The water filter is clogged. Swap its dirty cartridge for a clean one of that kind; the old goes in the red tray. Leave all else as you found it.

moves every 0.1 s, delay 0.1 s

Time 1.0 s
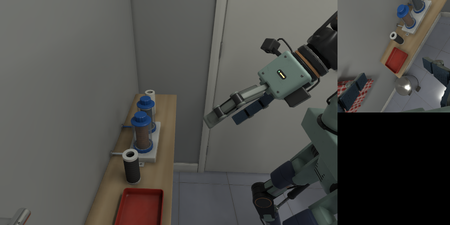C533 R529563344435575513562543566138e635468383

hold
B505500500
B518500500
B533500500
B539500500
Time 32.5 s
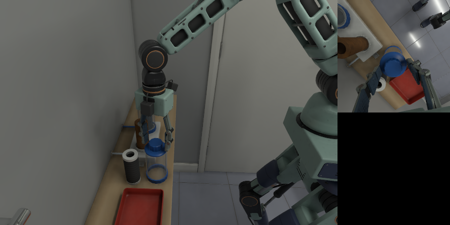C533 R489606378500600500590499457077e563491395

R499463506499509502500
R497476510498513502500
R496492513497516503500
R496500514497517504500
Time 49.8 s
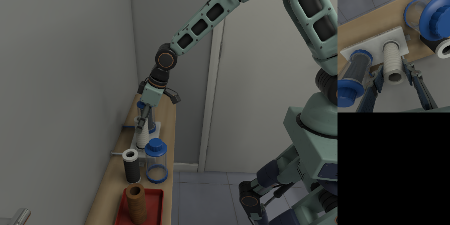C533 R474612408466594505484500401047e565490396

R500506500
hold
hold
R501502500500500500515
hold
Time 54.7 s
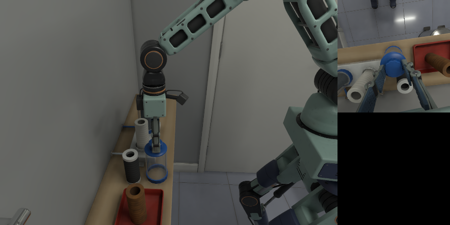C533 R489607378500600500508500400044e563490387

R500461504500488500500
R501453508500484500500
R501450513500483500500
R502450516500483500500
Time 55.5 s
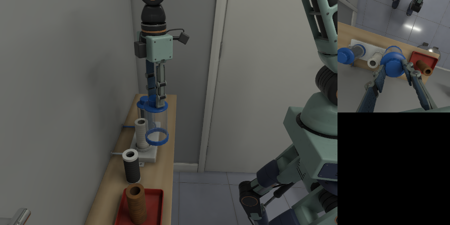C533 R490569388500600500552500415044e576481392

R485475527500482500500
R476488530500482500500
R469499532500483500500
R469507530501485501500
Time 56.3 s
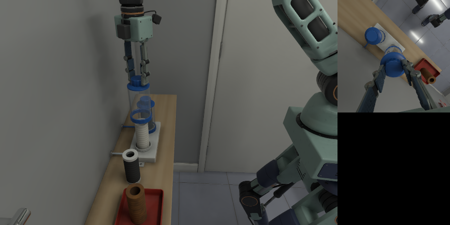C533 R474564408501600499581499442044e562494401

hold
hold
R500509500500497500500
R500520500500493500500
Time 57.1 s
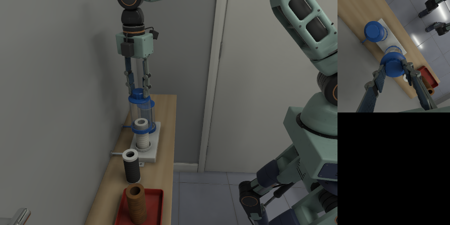C533 R474578408500600500592500461044e561495403

R500531500499482500500
R500529500500484501500
R500525500500489501500
R500521500500494500500
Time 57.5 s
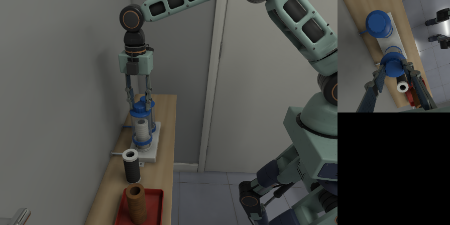C533 R474592408500600500599500485044e559498406

R500515500
R500511500
R500505500
hold
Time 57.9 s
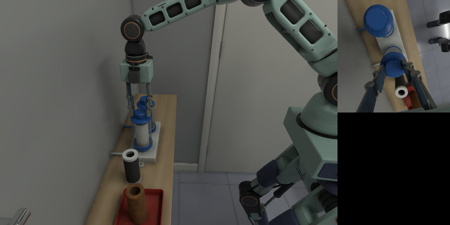C533 R474597408500600500599500488044e558500406

hold
R500504500500514500500
R500504500500528500500
R500504499500541500500
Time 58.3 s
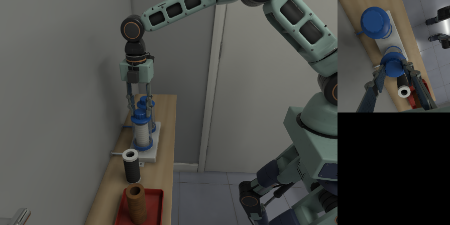C533 R474597408501600500597499475044e557500406

R500503499500549501500
R500502500500552500500
R500502500500553500500
R500501500500554500500
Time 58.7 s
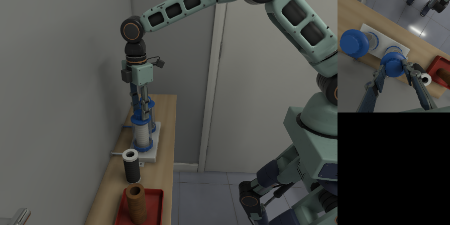C533 R474597408500600499565499424044e557499401

R499501500500553500500
R499501500500553500500
R499501501499553500500
R499501501499553500500
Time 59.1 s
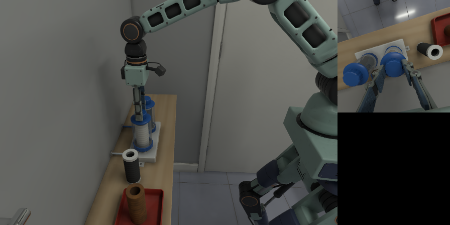C533 R474598408500600500483500402044e556498396

R499501501499554500500
R499501501499553500500
R499501501499553500500
R499501502499553501500
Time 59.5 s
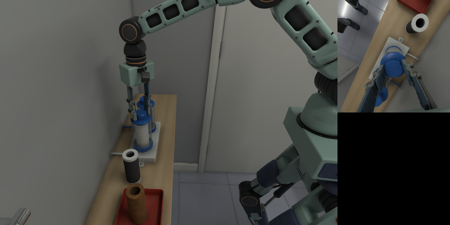C533 R474598407500600501424501435044e555498390

R500501502499553501500
R500501502499552501500
R500501502499553501500
R500501502500553501500
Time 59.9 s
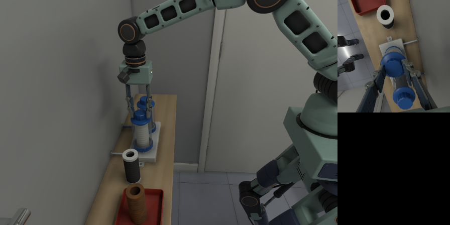C533 R474598407501600500402501517044e554500385

R501501502500553501500
R501501501500553501500
R501501501500553500500
R501501501500553500500
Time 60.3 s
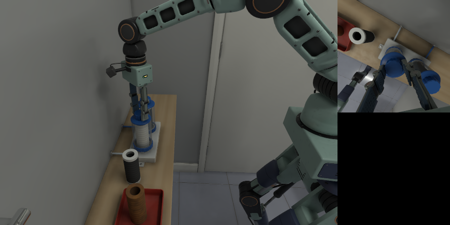C533 R474598407500600500443500582044e553501380

R501501501500551500500
R501501501500543499500
R501500500500532499500
R501500500500518499500
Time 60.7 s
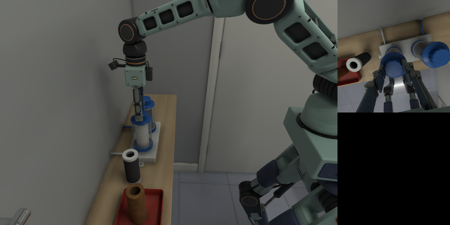C533 R474598408500600500508500600044e552503376

hold
hold
R501501500500500500513
hold
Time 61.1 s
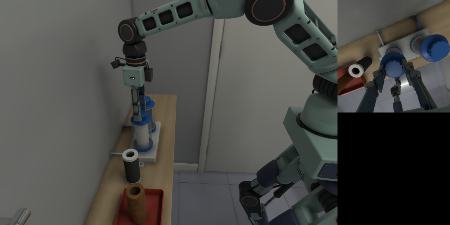C533 R474598408500600500518500598045e552503374

hold
hold
R500500500500497499500
R500500500500486500500
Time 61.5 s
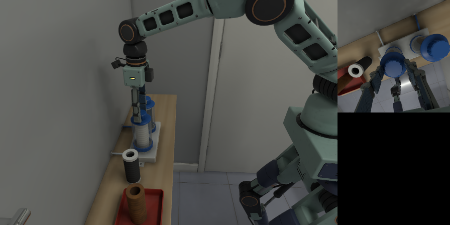C533 R474598408500600500518500598057e552503374

R500500500500473500500
R500499500500461500500
R500500500500452500500
R500500500501449500500
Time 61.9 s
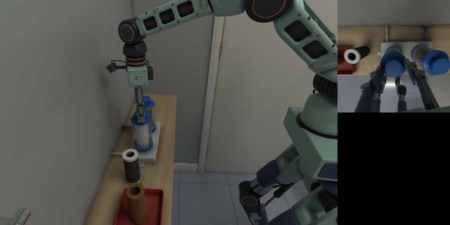C533 R474598408500600500481500598057e552502377

R500499500501448500500
R500499500500447500500
R500500500500447500500
R500500500500448500500
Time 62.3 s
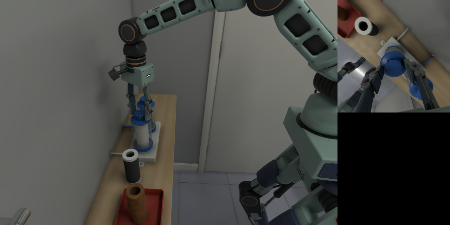C533 R474598408500600500412500548057e553500382

R500500500500448500500
R500500500500448500500
R500500500500447500500
R500500500500447500500
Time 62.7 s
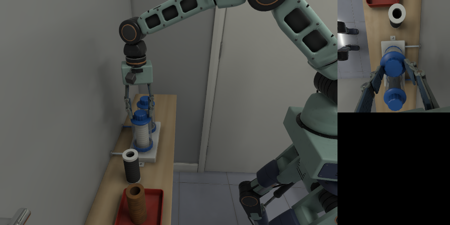C533 R474598408500600500404500473057e554499387

R500500500500447501500
R500500500500448501500
R500500500501448500500
R500500500501447500500
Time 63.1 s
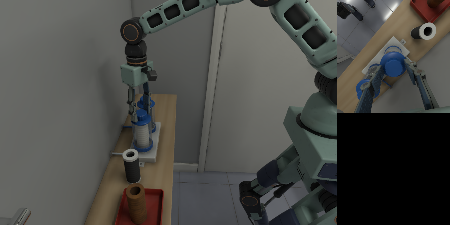C533 R474598408499600500451500413057e556498393

R500500500500447500500
R500500500500448500500
R500500500501448500500
R500500500501448500500
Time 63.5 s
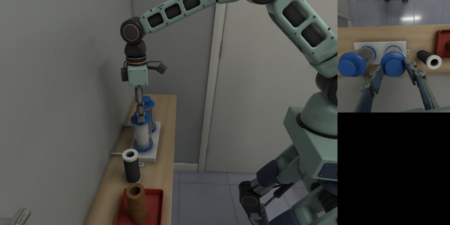C533 R474598408500600500528500404057e556498398

R501500500500448500500
R500500500500448500500
R500500500500447500500
R500500500501447500500
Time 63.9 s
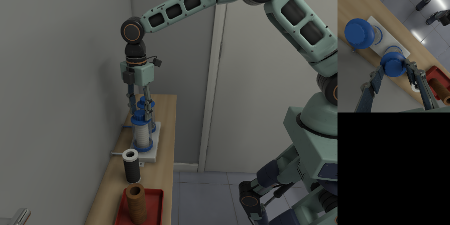C533 R474598408500600500587500451057e557499403

R500501500501448500500
R500500500500448500500e501504516
R500500500500448500500
R500500501500447500500
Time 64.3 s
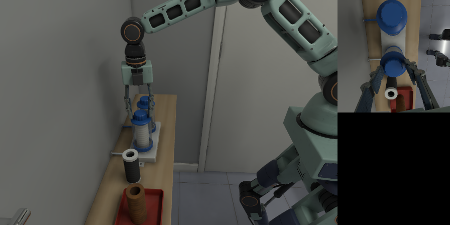C533 R474598407501600500598499518057e557501409

R500501500500448500500
R500500500500448501500
R501500500500449501500
R500500500500458500500
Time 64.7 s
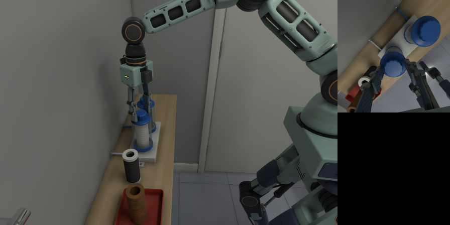C533 R474598408500600500549500587057e558503414

R500500500501469500500
R499500500500483500500
R500500500500494500500
hold
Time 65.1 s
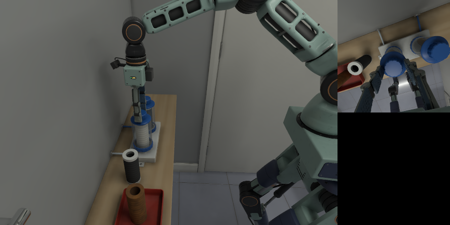C533 R474598408500600500512500599057e558504417

R500500500500500500460
R500500500500500500460
R500500500500501500460
R500500500500501500460
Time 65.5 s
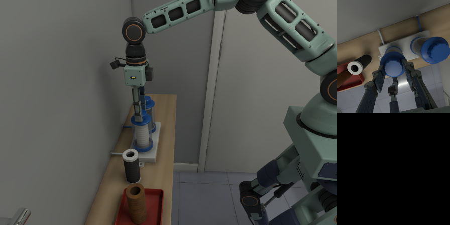C533 R474598408500600500512500599045e558504417

R500500500500500500490
R500500500500500500490
R500500500500502500490
R500500501500513500500
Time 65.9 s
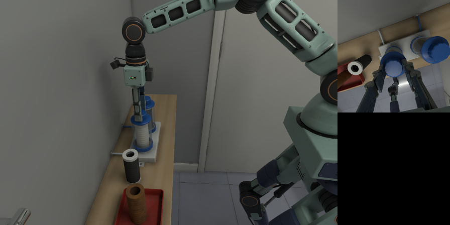C533 R474598408500600500512500599045e558504417

R500500501500527500500
R500500500500540500500
R500500500500548500500
R500500500499551500500
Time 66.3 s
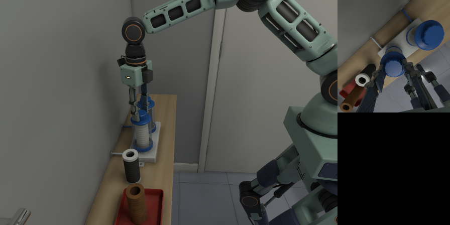C533 R474598408500600500547500588045e558503415

R500500500499552500500
R500500501499552500500
R500500501499552500500
R500500500499552500500
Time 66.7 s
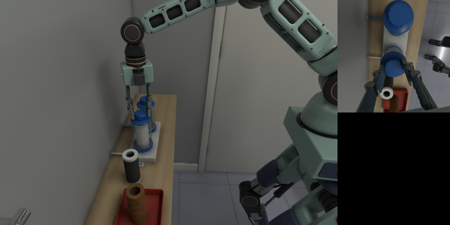C533 R474598408501600500595499530045e557501409

R500500500499553500500
R500500500500553500500
R500500500500552500500
R500500500500553500500
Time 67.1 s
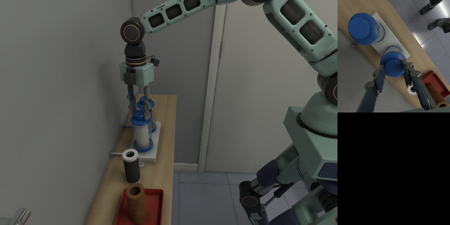C533 R474598408500600500584500445045e557499404

R500500500500552500500
R500500500499553500500
R500500500499552500500
R500500500499552500500
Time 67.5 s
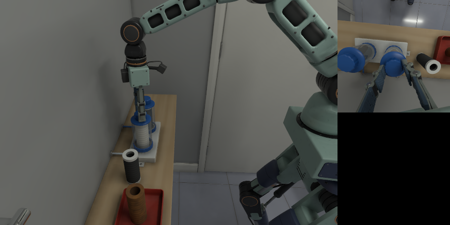C533 R474599408500600500521500402045e556498399

R500500500499553500500
R500501500499552500500
R500501500498552500500
R500501500498553500500
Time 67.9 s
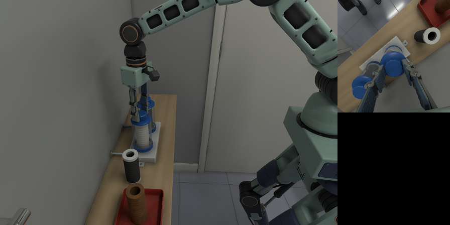C533 R474599408500600501454501411045e555498393

R500501500498552501500
R500501500498552501500
R500501500499552501500
R500501500499552501500
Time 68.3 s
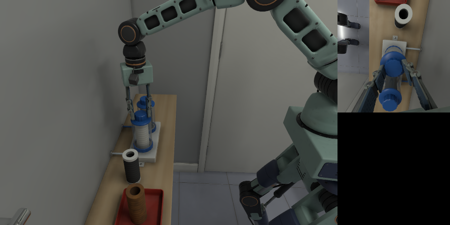C533 R474599408501600501402501479045e554499388

R500501500499552501500
R500501500500552501500
R500501500500553501500
R500501500500553501500
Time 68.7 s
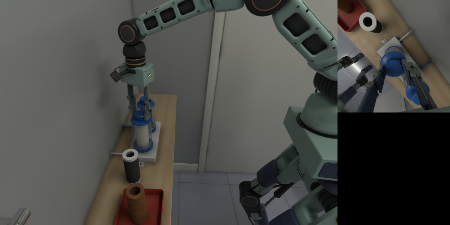C533 R474599408501600500416501554045e553501383

R500501500500553501500
R500501500500553500500
R500501500500551500500
R500501500500542500500
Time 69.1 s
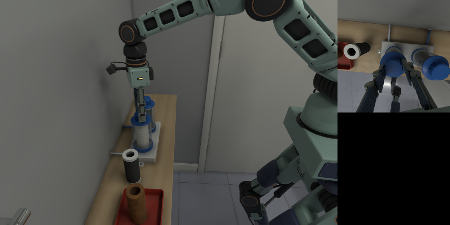C533 R474599408500600500479500598045e552502378

R500501500500531500500
R500501500500517500500
R500501500500506500500
hold
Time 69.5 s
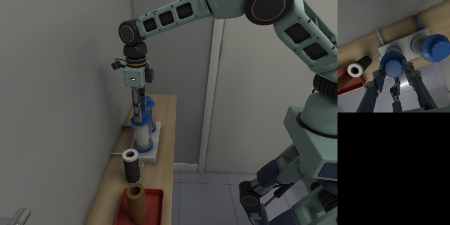C533 R474599408500600500517500598045e551503375

hold
R500501500500500500512
hold
hold
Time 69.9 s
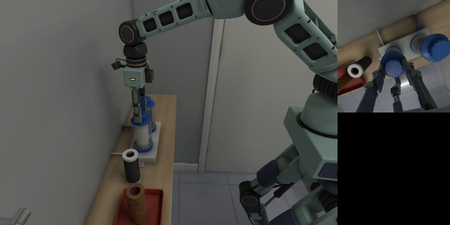C533 R474599408500600500518500598046e551503374

hold
R500499500500492500500
R500499500500480500500
R500500501500466500500
